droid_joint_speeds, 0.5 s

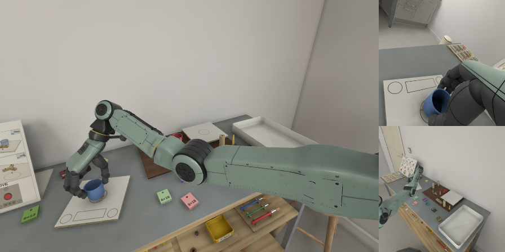R joints -34 68 43 39 -101 -68, 609 513 62, -3 2 -100, -39 92 3, 54, tips 20 19 149, 31 92 150, 8 92 150, -13 51 67. Torso joints 449. Base. Camera 77 376 500, 81 -36 -46, -43 -90 -5

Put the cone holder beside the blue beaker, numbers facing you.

[0.00, 0.03, 0.01, 0.01, -0.03, 0.03, 0.44, 0.000, -0.007, 0.000, 0.000, 0.006, 0.000, 0.000, 0.008, 0.000, 0.000, -0.004, 0.021, 0.000, 0.000, 0.000, 0.000]
